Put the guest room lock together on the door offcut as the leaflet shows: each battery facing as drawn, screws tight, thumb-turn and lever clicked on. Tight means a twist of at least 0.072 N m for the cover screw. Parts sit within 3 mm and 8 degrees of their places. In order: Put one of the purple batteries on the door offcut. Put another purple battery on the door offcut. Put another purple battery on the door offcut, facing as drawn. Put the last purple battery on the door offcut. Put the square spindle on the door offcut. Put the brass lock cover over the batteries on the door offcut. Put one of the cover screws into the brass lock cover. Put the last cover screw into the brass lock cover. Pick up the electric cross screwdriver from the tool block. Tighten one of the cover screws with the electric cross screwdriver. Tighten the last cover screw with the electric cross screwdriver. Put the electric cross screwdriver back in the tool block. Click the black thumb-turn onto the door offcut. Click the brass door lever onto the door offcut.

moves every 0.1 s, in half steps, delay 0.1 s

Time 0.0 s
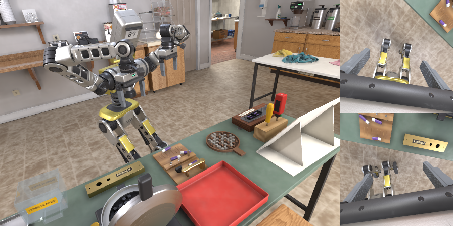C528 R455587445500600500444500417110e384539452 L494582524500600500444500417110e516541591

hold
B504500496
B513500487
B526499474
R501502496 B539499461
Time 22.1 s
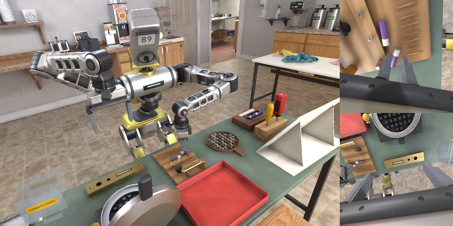C528 R446587396500600500415500447110e384539432 L505657448500600500494500600021e566588484

L500530500499508502500
L502532501
L500524500500502500500
L500514500
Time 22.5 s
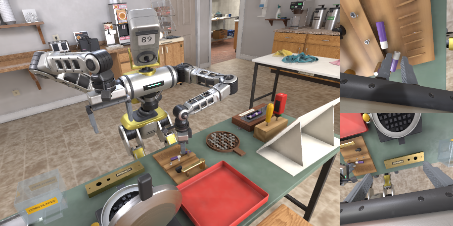C528 R446587396500600500415500447110e384539432 L505663448500600500497500600021e566592484

hold
hold
L500500500500500500479
hold
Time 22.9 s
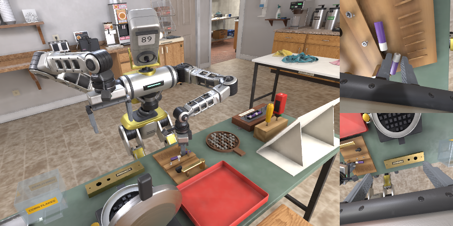C528 R446587396500600500415500447110e384539432 L505664448500600500497500600019e566592484

hold
hold
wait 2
L502478501500498500500
L511456506500490500500
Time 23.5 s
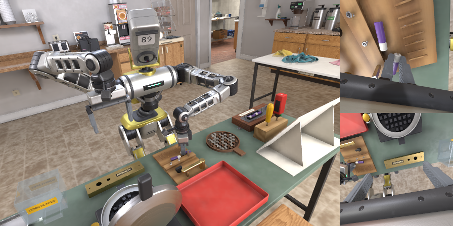C528 R446587396500600500415500447110e384539432 L505662448499600500497500600013e566591484

Re500498500 L535438521499466497500e530458534
L563430539497440497500e550452562
L580436551497420497500e559460584
L591452560497410497500e558470601
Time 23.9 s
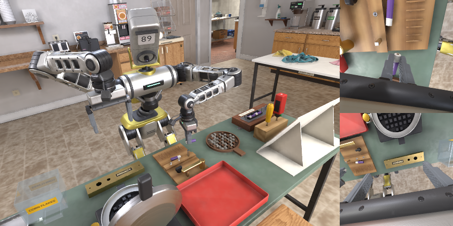C528 R446587396500600500415500447110e384538431 L517648456502600498457503590013e576582496

L595464561495406496500
L595470561492404497500
L595476561492404497500
L597482562492404499500
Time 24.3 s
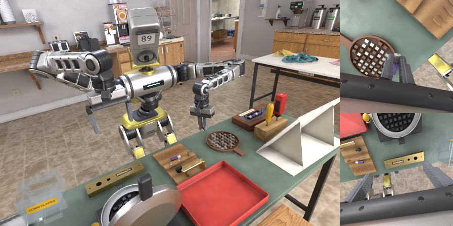C528 R446587396500600500415500447110e384539431 L538641469506600495408508539013e585580523

L598484560490404499500
L598486560489404500500
L595490561489406500500
L595494561487406500500
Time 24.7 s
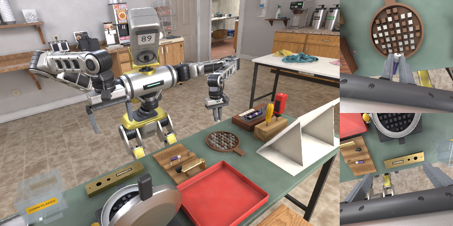C528 R446587396500600500415500447110e384539431 L559638483510599492406507467013e585583552

L596496559485406501500
L596498559484406503500
L595502561484408503500
L595504561482408504500e454520571
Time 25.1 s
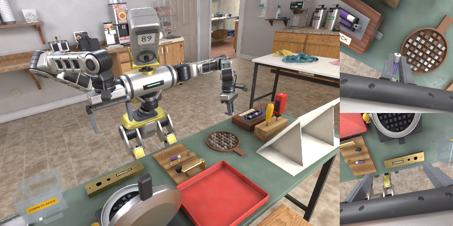C528 R446587396500600500415500447110e384539431 L580638496515598490451498413013e576587574

L596508559482408504500e456524559
L596514559482408504500
L594524558479408505500
L588534556479414505500
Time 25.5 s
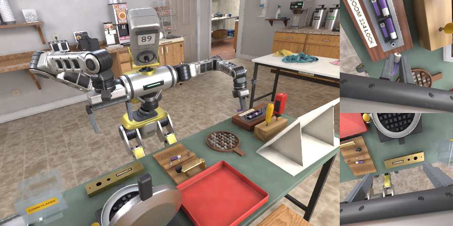C528 R446587396500600500415500447110e384539432 L601641509519597487520483403013e568591585

L566542542484436503500
L538542524491462501500
L516526510496484501500
L506508502
